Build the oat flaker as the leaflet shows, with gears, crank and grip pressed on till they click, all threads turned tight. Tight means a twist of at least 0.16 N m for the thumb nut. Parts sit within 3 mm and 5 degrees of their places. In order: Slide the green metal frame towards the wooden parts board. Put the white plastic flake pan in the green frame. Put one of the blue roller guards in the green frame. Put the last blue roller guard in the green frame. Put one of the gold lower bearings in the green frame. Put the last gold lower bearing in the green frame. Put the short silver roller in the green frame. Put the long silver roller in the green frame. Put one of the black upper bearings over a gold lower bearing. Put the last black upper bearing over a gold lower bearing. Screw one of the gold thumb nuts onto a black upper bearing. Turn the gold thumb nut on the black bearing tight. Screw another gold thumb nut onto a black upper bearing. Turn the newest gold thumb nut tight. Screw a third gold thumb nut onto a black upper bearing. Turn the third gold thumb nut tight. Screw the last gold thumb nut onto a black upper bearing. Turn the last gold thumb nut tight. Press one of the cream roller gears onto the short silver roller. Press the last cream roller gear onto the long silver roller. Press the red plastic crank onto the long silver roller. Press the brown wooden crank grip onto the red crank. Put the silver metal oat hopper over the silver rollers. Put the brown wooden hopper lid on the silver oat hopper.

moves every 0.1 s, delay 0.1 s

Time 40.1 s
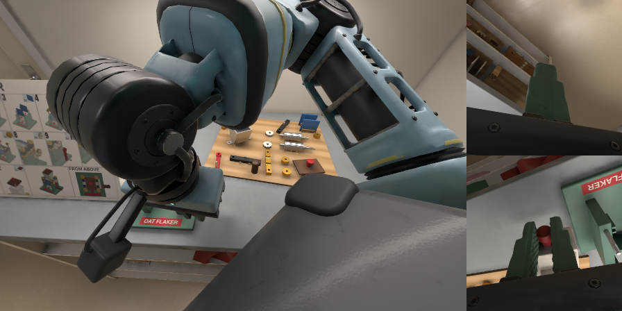C544 R486570281503599513402501520014e533508332 L394536216500600500411500455000e392518148 E458544

R473521465500512500500e454501474
R471521468501508500500e456504472
R470521480505496500500
R472520493508485499500
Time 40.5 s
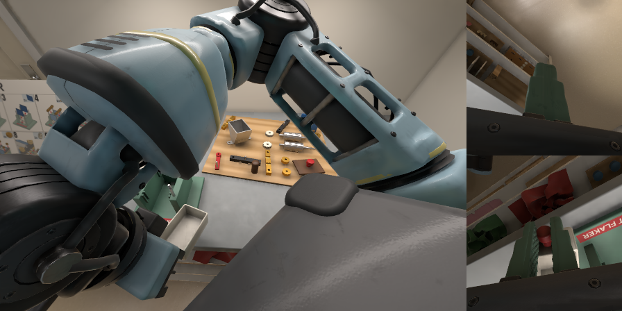C544 R473579266506599513407501537014e513508321 L394536216500600500411500455000e392518147 E458544

R476516500509482498500
R480513502508483498500
R484510502506486499500
R488507502505489499500
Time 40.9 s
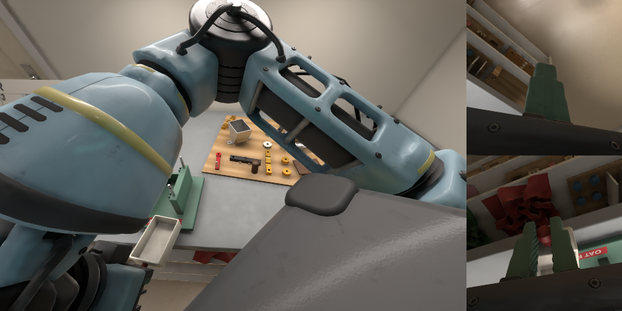C544 R462587264504597526401500515014e501512312 L394536216500600500411500455000e392518147 E458544

R494504502503494500500
hold
hold
R500499500
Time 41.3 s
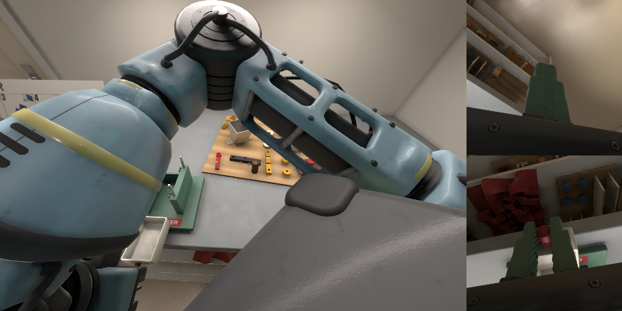C544 R459589265501595530400500504014e499513309 L394536216500600500411500455000e392518147 E458544

hold
hold
R501502508
R502504515500500499500
R502503516
